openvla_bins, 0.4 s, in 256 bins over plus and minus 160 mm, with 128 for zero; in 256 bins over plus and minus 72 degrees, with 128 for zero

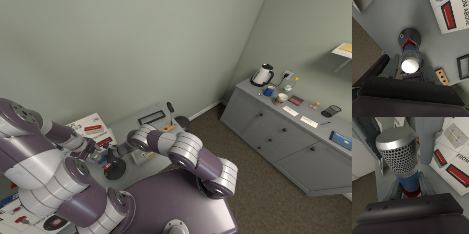R -450 266 713, -87 46 20, -26 -76 60, 43. L -446 211 646, 0 61 79, 14 -79 60, 57. Base. Camera 924, 0 -61 -79

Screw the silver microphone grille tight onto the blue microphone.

128 128 128 128 128 128 91 128 128 128 128 76 61 154 128 128 128
